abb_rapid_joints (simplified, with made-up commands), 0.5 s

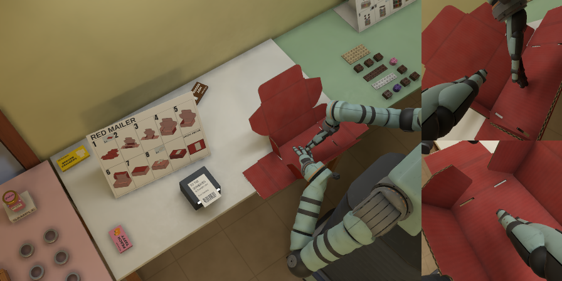R joints 31 15 -38 97 85 -113 83, 335 5 836, -69 22 -69, 72 34 -61, 24, tips 46 88 62, 22 120 82, 3 129 86. L joints 10 41 -33 139 50 -94 57, 333 142 899, 3 -2 -100, -88 47 -4, 24, tips 46 -87 62, 23 -121 81, 4 -127 88. Torso joints 298. Base. Camera 6 855 2404, 38 -31 -87, -66 -76 -1
T_ROB_R: MoveAbsJ [30.5,15.0,-38.4,96.5,85.4,-112.6,82.8], v10, fine, tool0;
T_ROB_R: g_MoveTo 24.3;
T_ROB_R: Set_thumb [46.4,87.6,62.1];
T_ROB_R: Set_index [22.3,120.2,81.6];
T_ROB_R: Set_middle [3.5,128.9,85.6];
T_ROB_L: MoveAbsJ [10.1,41.3,-32.6,139.0,50.0,-93.7,57.3], v10, fine, tool0;
T_ROB_L: g_MoveTo 24.2;
T_ROB_L: Set_thumb [46.1,-87.2,62.3];
T_ROB_L: Set_index [22.9,-120.9,80.6];
T_ROB_L: Set_middle [3.7,-127.2,88.0];
Set_torso [297.5];
Set_base [0.0,0.0,0.0];

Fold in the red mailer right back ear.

T_ROB_R: MoveAbsJ [31.5,14.5,-38.7,93.1,88.2,-113.7,82.9], v30, fine, tool0;
T_ROB_R: g_MoveTo 22.0;
T_ROB_R: Set_thumb [45.8,87.9,62.1];
T_ROB_R: Set_index [22.4,120.1,81.6];
T_ROB_R: Set_middle [-4.7,124.8,89.4];
T_ROB_L: MoveAbsJ [11.8,25.5,-39.8,138.0,42.2,-116.3,76.3], v150, fine, tool0;
T_ROB_L: Set_thumb [46.8,-87.2,61.7];
T_ROB_L: Set_index [22.9,-120.8,80.4];
T_ROB_L: Set_middle [3.7,-129.1,84.9];
Set_base [0.2,-0.1,0.0];
